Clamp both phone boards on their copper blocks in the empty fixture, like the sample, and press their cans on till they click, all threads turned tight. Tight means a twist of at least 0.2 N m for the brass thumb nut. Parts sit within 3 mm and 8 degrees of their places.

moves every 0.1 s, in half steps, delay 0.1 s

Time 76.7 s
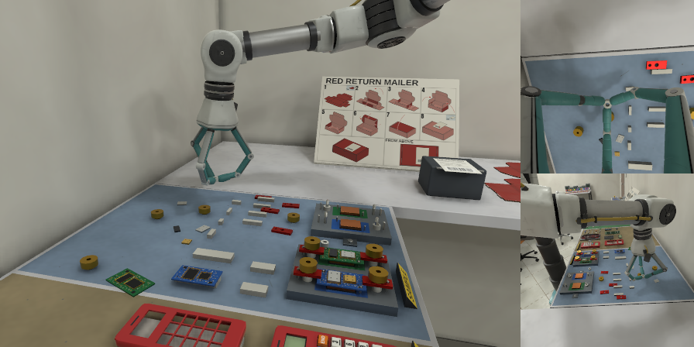C517 R476568432492599508571511430010t500489667i510506667m490505667e566476448

R634498465498474498500
R634498465500474498500
R634500465500472498500
R634500465500472498500i497499498
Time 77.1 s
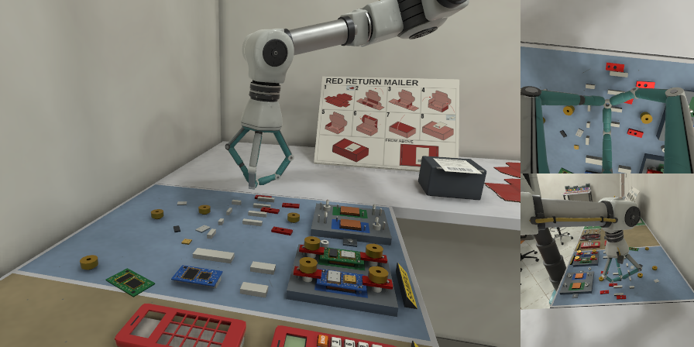C517 R498568426491599506581511442010t500489667i510506667m490505667e583470454

R634500465500472498500
R634500465498474498500
R634500465498474498500
R634500465500474500500
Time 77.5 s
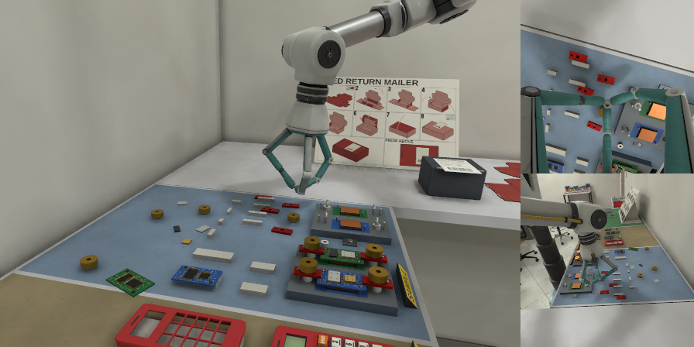C517 R520568421491599505589510455010t500489667i510506667m490505667e598462457

R627500465500474500500
R620500467500476500500
R606502470500478500500
R591502475500482500500
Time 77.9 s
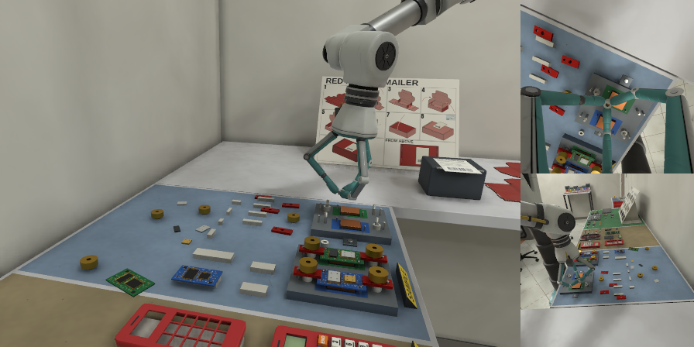C517 R541569416490599503594511469010t500489667i510506667m490505667e611451457

R570502482500486498500
R544502488
R523504493
R509504496500498500500
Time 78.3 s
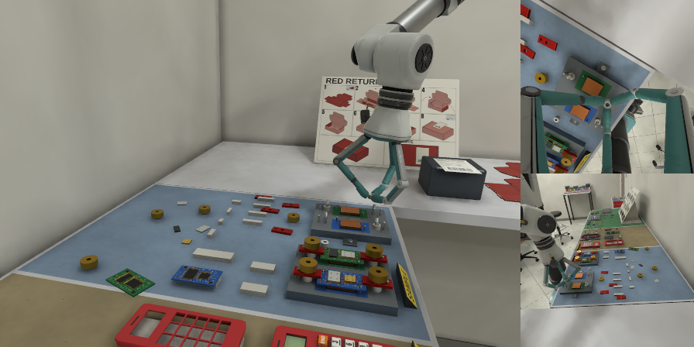C517 R554569413490599502597510478010t500489667i510506667m490505667e616444456

hold
hold
hold
hold
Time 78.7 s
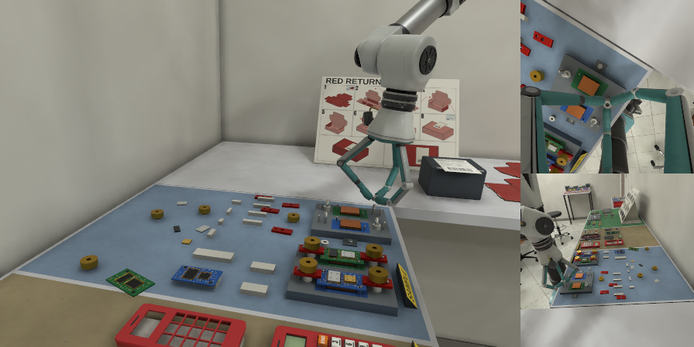C517 R555570413490599502597510478010t500489667i510506667m490505667e616444456

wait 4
R499500496
hold
R499500496
hold
hold
hold
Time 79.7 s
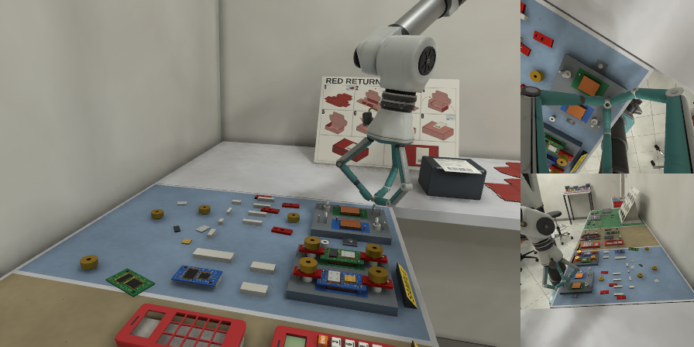C517 R554570413490599502597510478010t500489667i510506667m490505667e616444456

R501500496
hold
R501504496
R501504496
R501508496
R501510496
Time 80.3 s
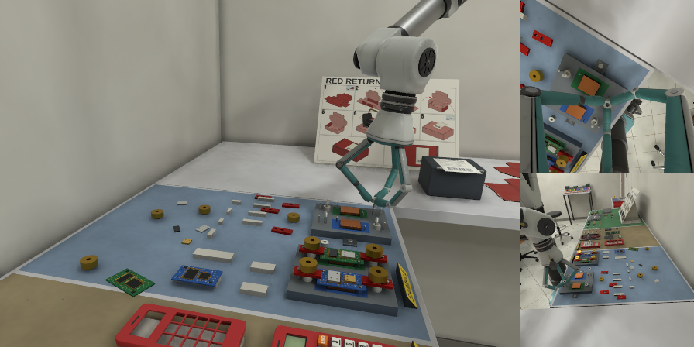C517 R554571412490599502597510478010t500489667i510506667m490505667e615445456

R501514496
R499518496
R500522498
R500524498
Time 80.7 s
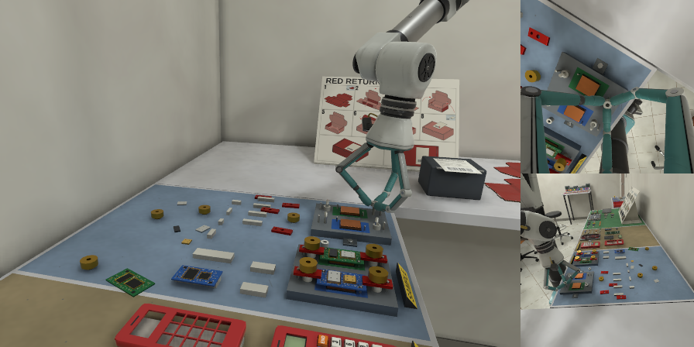C517 R554573412490599502597510478010t500489667i510506667m490505667e615447457

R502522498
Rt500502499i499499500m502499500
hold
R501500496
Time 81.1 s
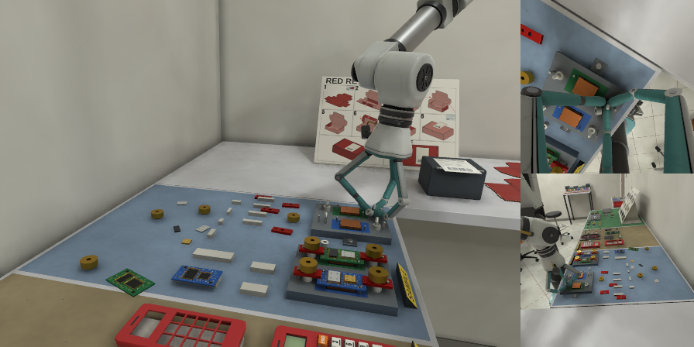C517 R554577412490599502597510478005t500491666i508505666m493504666e613449457

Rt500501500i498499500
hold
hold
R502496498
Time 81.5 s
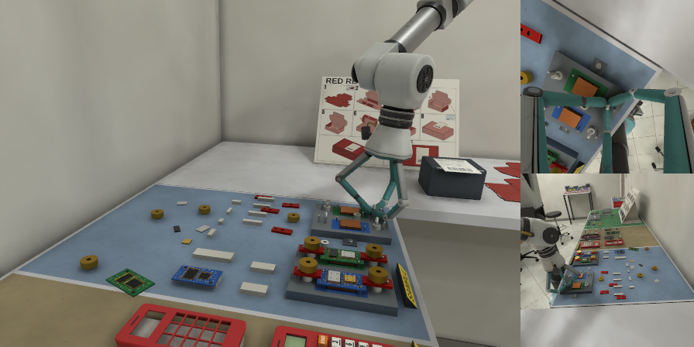C517 R554577412490599502597511478004t500492666i508504666m493504666e613449457

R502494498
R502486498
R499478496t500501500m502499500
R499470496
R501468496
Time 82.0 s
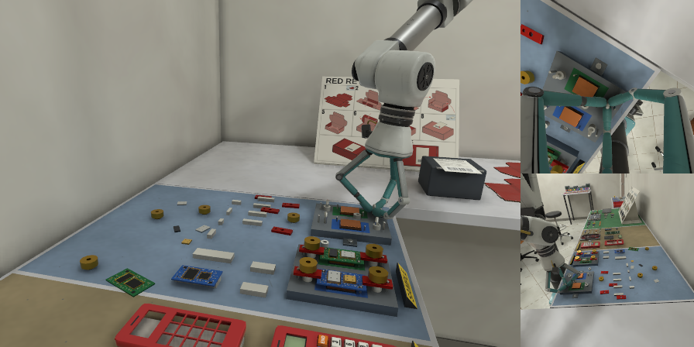C517 R554576412490599502597510478004t500492666i508505666m493504667e614448457

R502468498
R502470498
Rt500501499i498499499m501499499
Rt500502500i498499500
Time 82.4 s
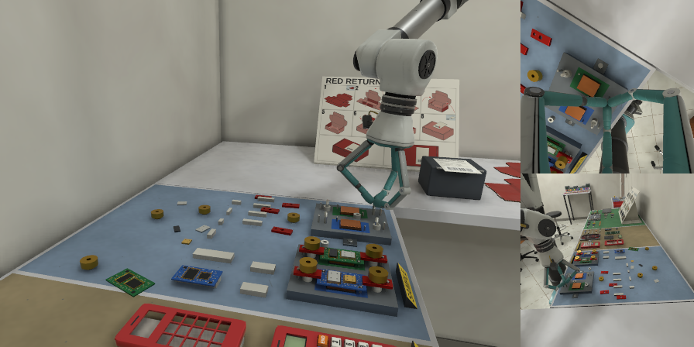C517 R554571412490599502597511478001t500493666i507504666m494503667e616445456

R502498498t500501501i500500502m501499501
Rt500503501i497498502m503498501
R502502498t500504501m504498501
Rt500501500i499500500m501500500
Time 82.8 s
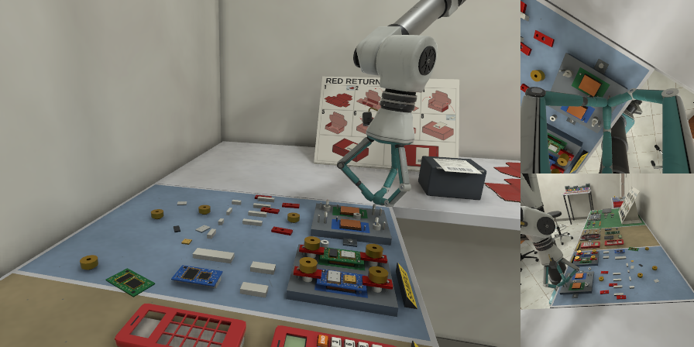C517 R554570412490599502597511478000t500494668i506504668m495503668e616444456

R501500496t500503498i496498497m505498497
Rt500504497i496497497m505497497
Rm505497497
hold
R502496498t500500499i499499499m501499498
R502494498t500489500i509505500m491505499
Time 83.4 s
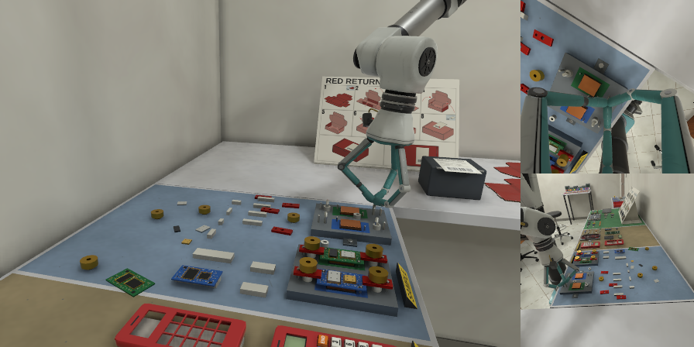C517 R554571412490599502597510478000t500495668i505503668m495503668e616445456

R502488498t500478500i518510500m481510500
R502482498t500477500i520512500m480512500
R502476498i513508500
R502472498
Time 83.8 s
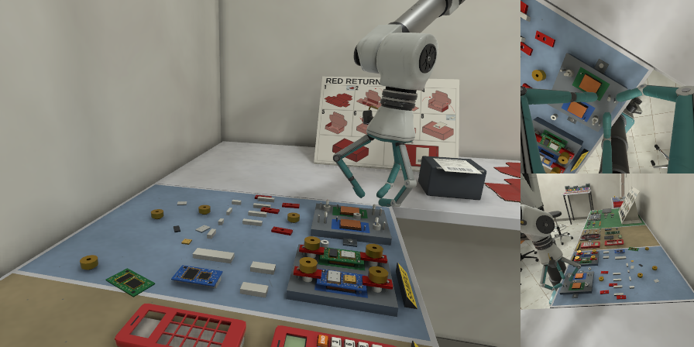C517 R554569412490599502597511478042t500472668i523513668m477513668e616444456

R501470496
R501468496
R502470498
R502472498
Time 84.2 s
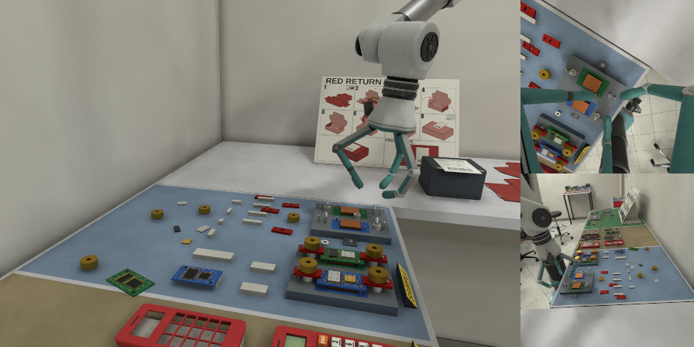C517 R554564412490599502597511478048t500469667i526515668m474515667e618440456

R500480498
R500488498
hold
R501500496
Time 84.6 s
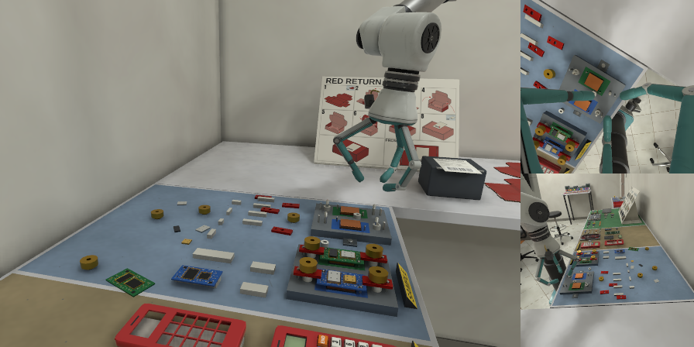C517 R554561412490599502597510478048t500469667i526515668m474515667e619438455

hold
hold
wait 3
R500494498500500498500
R500490498499500494500
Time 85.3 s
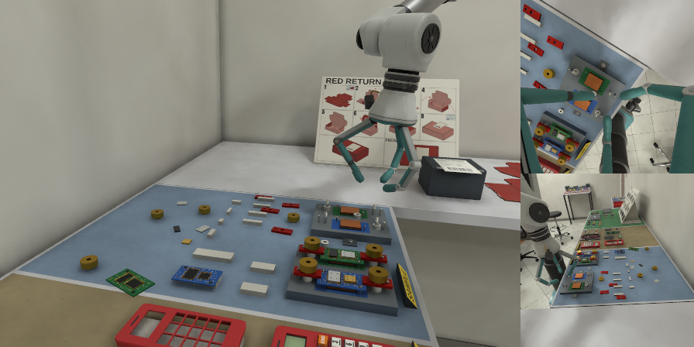C517 R554562412490599502597510478048t500469667i526515668m474515667e619439455

R498480498497500486500
R496474499496500481500
R495478497
R499486496498500490500
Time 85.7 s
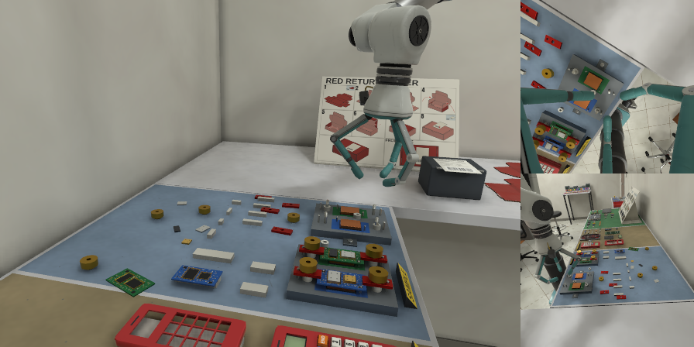C517 R554559412497600501598503478048t500469667i526515668m474515667e618440456

hold
hold
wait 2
Rt500497504i503501504m498501504
Rt500483518i514508518m486508518
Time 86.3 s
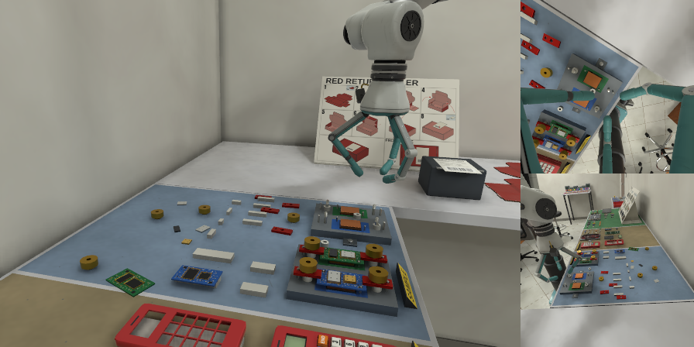C517 R554558412500600500598500478048t500469668i526515668m474515668e617441456

Rt500459529i535520529m465520529
Rt500446525i542524526m458524526
Rt500457513i535520514m465520514
Ri522513503m478512503
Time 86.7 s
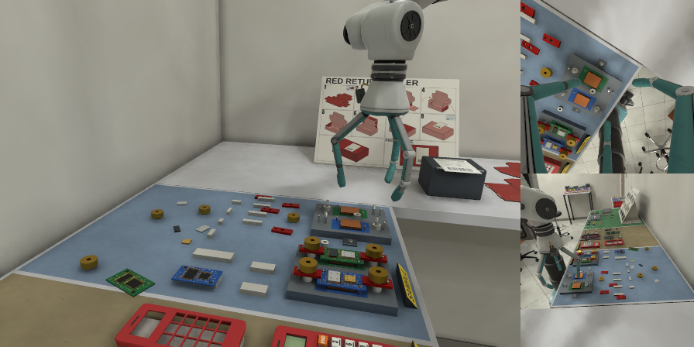C517 R554558412500600500598500478128t500428697i560535697m440535696e617441456

Rt500492500i511507500m488507500
hold
Rm498501500
R499498496t500506500i495497500m506496500
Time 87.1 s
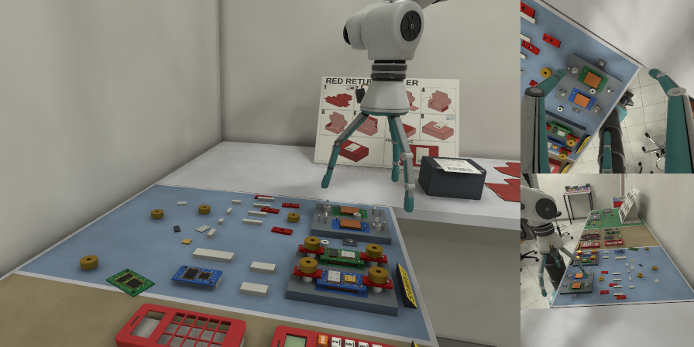C517 R554558412500600500598500478175t500404699i583548700m416549700e617441456

R499498494500504500500t500512500i490494500m511494500
R494498491500510500500t500512500i491494500m510494500
R489498486500518500500t500511500i491494500m509495500
R486498483500526500500t500512500i491495500m510494500
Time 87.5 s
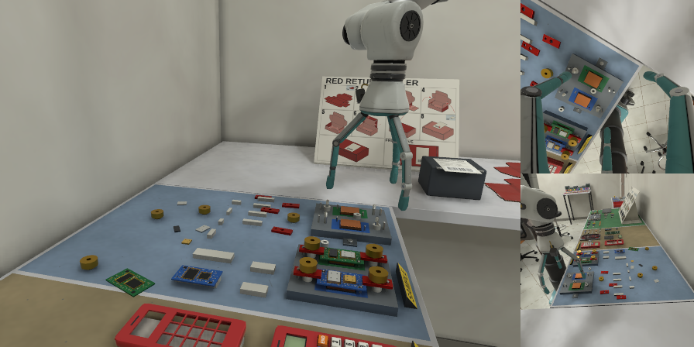C517 R554558411500600500596500474152t500418700i572541700m428541700e616442456

R481498480500530500500t500511500i491495500m510495500
R481498478500534500500t500511500i491495500m509495500
R480498476502534500500t500512500i491495500m510494500
R480498476502534500500t500511500i491495500m509494500
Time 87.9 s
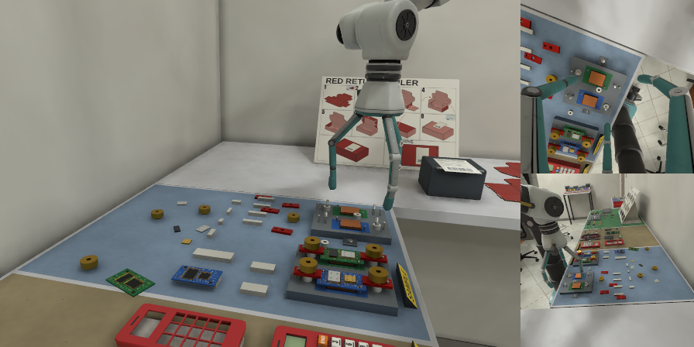C517 R551558409500600500591500459127t500431700i562536700m439535700e614445457

R480498476500534500500t500511500i491495500m510494500
R481498478500534500500t500512500i491494500m510494500
R481498478500536500500t500512500i490494500m510494500
R480498476500536500500t500512500i490494500m510494500
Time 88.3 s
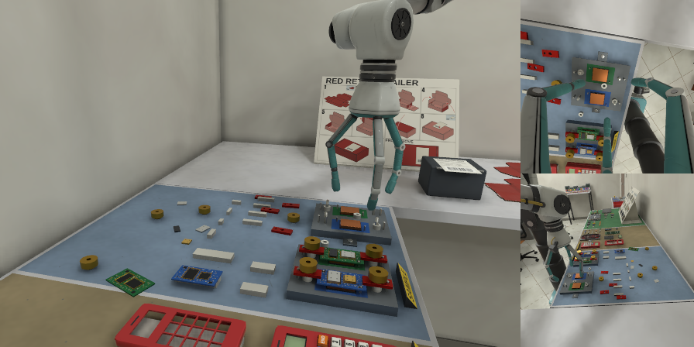C517 R547558405500600500581500442098t500447700i550529700m452528700e610450457

R480498476500534500500t500512500i490495500m510494500
R480498476500534500500t500512500i490494500m510494500
R481498478500534500500t500512500i490494500m511494500
R481498478500534500500t500512500i489494500m511494500
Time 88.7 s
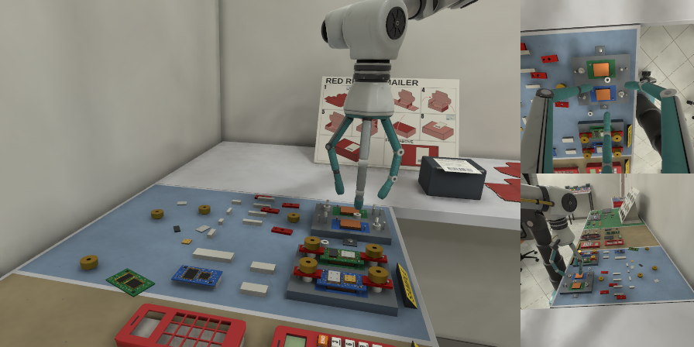C517 R543558402500600500566500425065t500464700i536521700m466519700e605456457

R479498478502534500500t500512500i489494500m511494500
R480498476502534500500t500513500i489494500m511494500
R478498476500534500500t500506500i489493500m511494500
R481498478500536500500t500505500i490494500m505497500
